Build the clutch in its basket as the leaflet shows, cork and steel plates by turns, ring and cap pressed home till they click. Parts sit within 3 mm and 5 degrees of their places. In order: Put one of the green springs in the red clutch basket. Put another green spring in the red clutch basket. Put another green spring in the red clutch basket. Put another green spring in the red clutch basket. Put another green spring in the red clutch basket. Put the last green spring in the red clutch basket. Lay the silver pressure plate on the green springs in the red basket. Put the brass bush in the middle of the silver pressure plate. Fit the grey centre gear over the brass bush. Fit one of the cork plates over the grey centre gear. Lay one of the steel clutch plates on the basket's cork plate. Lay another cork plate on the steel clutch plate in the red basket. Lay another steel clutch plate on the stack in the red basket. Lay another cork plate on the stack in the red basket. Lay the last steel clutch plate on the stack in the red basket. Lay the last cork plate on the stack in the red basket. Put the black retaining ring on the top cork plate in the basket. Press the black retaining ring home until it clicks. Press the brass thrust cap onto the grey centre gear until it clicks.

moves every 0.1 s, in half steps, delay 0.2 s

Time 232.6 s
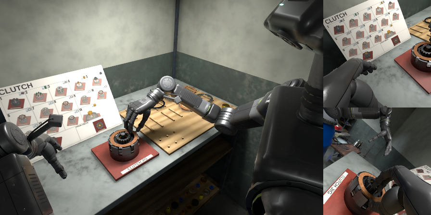C532 R475629411468590472432457441026t514526625i524568625m506567625r490540566l479539559e573627425 L428616356529594517551500414096t515512623i521394624m504394625r487393622l472396602e468614278

hold
R501498498
hold
R502494500
R502482500501500498500
R501468498505502495500
R499466496510506489500
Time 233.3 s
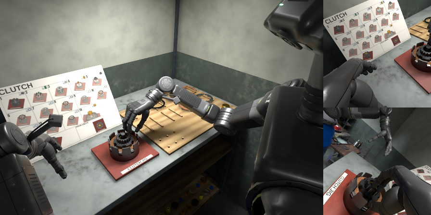C532 R474629410468591472431458441026t514526625i524568625m506567625r490540566l479539559e572627424 L428616356529594517551500414096t515512623i521394624m504394625r487393622l472396602e468614278

R499474496516510482500
R500478498516510480500
R503482503512512483500t501503500i500497500m500497500
R513488522505518488500t501505499i499498500m500498500
R524492542501528494500t501510498i499496499m500496499r500500498l500500498
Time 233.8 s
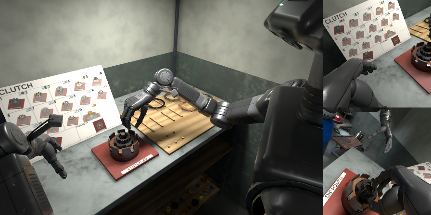C532 R474623410477596482424471441026t514526625i524568625m506567625r490540566l479539559e568621428 L428616356529594517551500414096t515512623i521394624m504394625r487393622l472396602e468614278

R533496560494534499500t500502500i500499500m500499500r500500501l501500500e547510509
R538498567491538504500t500498500i500499500r500500501e557516505
R540500573489540505500r500500501l500500501
R540500573490540502500
R539500571492540500500
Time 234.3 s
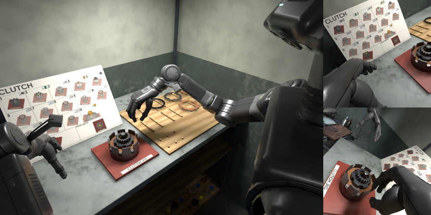C532 R480621421478597486411474462018t515532624i524565625m506564625r490540566l479539559e576621431 L428616356530594517551500414096t515512623i521394624m504394625r487393622l472396602e468614278

R537502569492540500500
R536506567493540497500
R536508567495540495500
R536510564496540493500
R533510562498540490500
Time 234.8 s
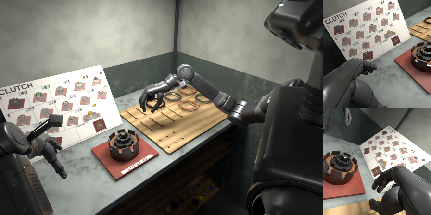C532 R489622440472595487404472497020t515529624i523564625m506564625r490540566l478539559e590622432 L428616356529594517551500414096t515512623i521394624m504394625r487393622l472396602e468614278

R531512561498540490500
R531512563497540488500
R533512562497540488500
R533512562497540488500
R533514562497540488500e502500501
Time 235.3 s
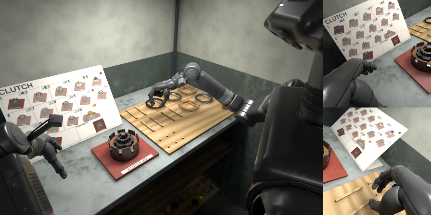C532 R498626456476597493407480531020t515529624i523564625m506564625r490540566l478539559e597621433 L428616356529594517551500414096t515512623i521394624m504394625r487393622l472396602e468614278

R531514561498540490500
R531512561498540490500
R531512563497540488500
R533512562497540488500
R531512563497540488500
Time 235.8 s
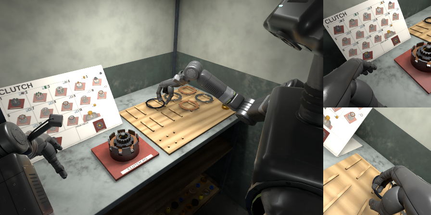C532 R506630473483599496422489562020t515529624i523564625m506564625r490540566l478539559e598620434 L428616356529594517551500414096t515512623i521394624m504394625r487393622l472396602e468614278

R531512563497540488500
R531512563497540488500
R533512560497540488500
R531512561498540490500
R530512559498538490500
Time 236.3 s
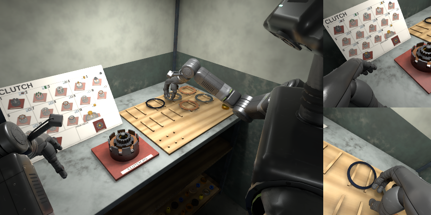C532 R515634489492600497448499585020t515529624i523564625m506564625r490540566l478539559e595618436 L428616356529594517551500414096t515512623i521394624m504394625r487393622l472396602e468614278

R527510553498534490500
R522506542500528492500
R515504527501518494500
R509500512501510496500
hold
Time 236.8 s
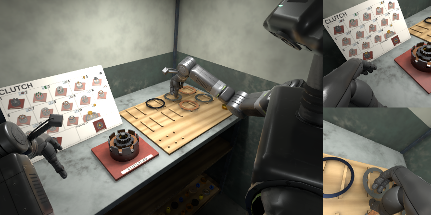C532 R522637503499600495477504597020t515529624i523564625m506564625r490540566l478539559e589614438 L428616356529594517551500414096t515512623i521394624m504394625r487393622l472396602e468614278

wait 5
R500496498
hold
hold
hold
R500506498
R500516498
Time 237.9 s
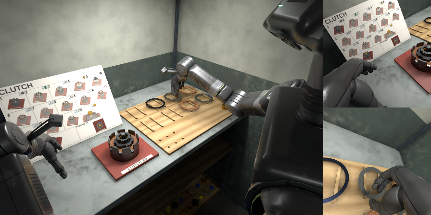C532 R523637505501600496481505598020t515529624i523564625m506564625r490540566l478539559e587613438 L428616356529594517551500414096t515512623i521394624m504394625r487393622l472396602e468614278

R500528498
R500532498
R501530498
R501522498500498500500
R503508497500496500500
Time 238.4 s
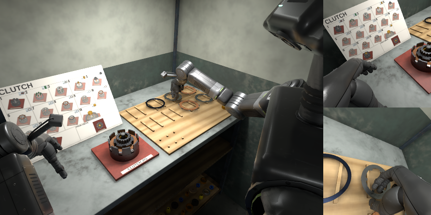C532 R523644505501600496481505598020t515529624i523564625m506564625r490540566l478539559e587615437 L428616356529594517551500414096t515512623i521394624m504394625r487393622l472396602e468614278

R506502499500494500500
R508502498500492500500
R510502500500492500500
R512502499500492500500
R513502501500492498500
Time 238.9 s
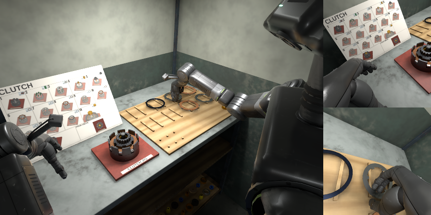C532 R523645506501600496477504597020t515529624i524564625m506564625r490540566l478539559e589616437 L428616356529594517551500414096t515512623i521394624m504394625r487393622l472396602e468614278

R511502502500492498500
R511502502498492499500
R508500500498492500500i501501501
R508498500500492500500m501500500
hold
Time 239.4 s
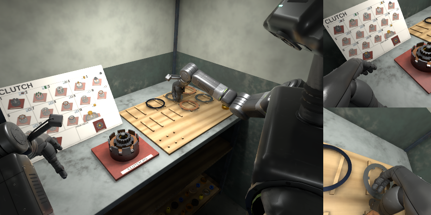C532 R526646506502600495470505595020t515529624i524564625m506564625r490540566l478539559e592616437 L428616356529594517551500414096t515512623i521394624m504394625r487393622l472396602e468614278

hold
hold
R500494498500504500500i499499499
R500496500500506500500
R500500498
R500506498500502500500
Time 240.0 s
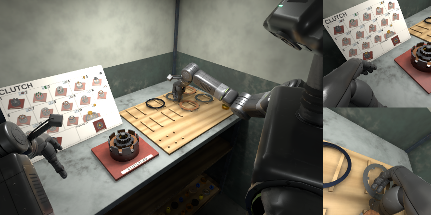C532 R526646507502600495468505595021t515529624i524565626m507564625r490540566l478539559e593616437 L428616356529594517551500414096t515512623i521394624m504394625r487393622l472396602e468614278

R500506498
hold
hold
Rt500502500i500498500m500497500
Rt500504500i500496500m500495500
hold
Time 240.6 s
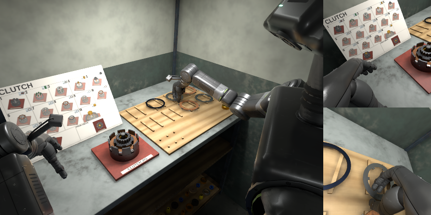C532 R526647507501600495470505595020t515529624i523564625m507564625r490540566l478539559e592616437 L428616356529594517551500414096t515512623i521394624m504394625r487393622l472396602e468614278

Rt500504500i500496500m500495500
Rt500499500i500499500m500499500
Rt500505498i500498499m499497498r500500499
Rt501511496i499496498m499495497r500500497l501500497
Rt501516495i499494498m499494497
Rt501514496i499493498r500500497
R501492498m500494498r500500497l501500498
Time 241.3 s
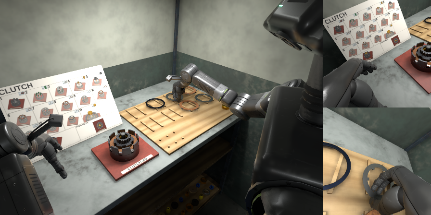C532 R526647507502600495470505595012t515533624i524561625m506559625r490540565l479539559e592616437 L428616356529594517551500414096t515512623i521394624m504394625r487393622l472396602e468614278

R501486498l501500498
R500478498m500493497r500500497l500500498
R500474498i498493498m500492497r500500497l500500498
R501472498
R501474498r500501497l500501498
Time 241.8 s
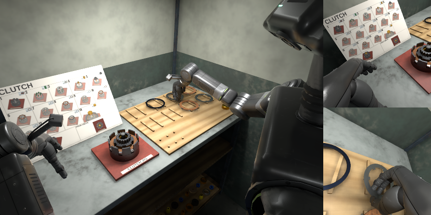C532 R526646507502600495470505595009t516535623i524559625m506559625r490540561l479539555e592616437 L428616356529594517551500414096t515512623i521394624m504394625r487393622l472396602e468614278

R501480498
hold
Rr500501499l500501499
hold
hold
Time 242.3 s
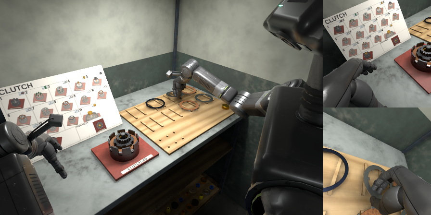C532 R526641507502600495470505595009t516535623i524559625m506559625r490541557l479540552e592614438 L428616356529594517551500414096t515512623i521394624m504394625r487393622l472396602e468614278

R499480496t500511497r499501499l500501499
R498464492502498500500
R491456480502490500500
R483464463500480498500
R474472449500468498500
R467478438500462498500
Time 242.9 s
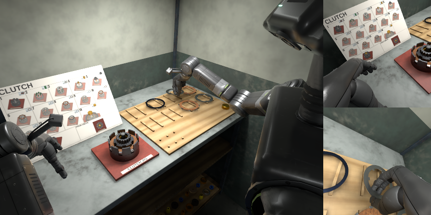C532 R525636505502600496468505595009t516535624i524559625m506558625r490542556l478542551e592613439 L428616356529594517551500414096t515512623i521394624m504394625r487393622l472396602e468614278

R465480432500460498500
R463480431500460498500
R463480431500458498500t499512496r500501500
R465480430499458496500
R465480430497458497500
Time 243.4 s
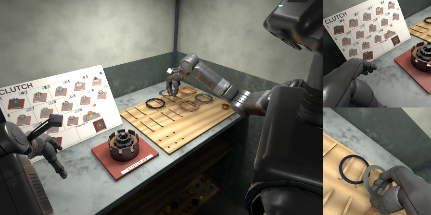C532 R517631491505600497440506580009t516535624i524559625m506558625r490542556l478542551e593613438 L428616356529594517551500414096t515512623i521394624m504394625r487393622l472396602e468614278

R465480428498460499500
R463480431500460498500
R463480431500460498500
R465480430500458498500
R465480430500460498500
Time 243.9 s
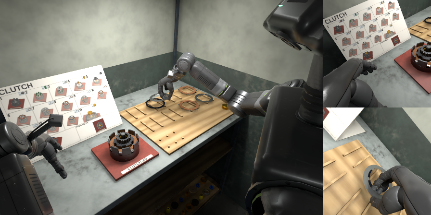C532 R509628475508600498418508557009t515535624i523559625m506558625r490543556l478542551e589614438 L428616356529594517551500414096t515512623i521394624m504394625r487393622l472396602e468614278

R465480430500460498500
R465480430497460497500
R465480430499458496500
R465480430500458498500
R465482432500460498500
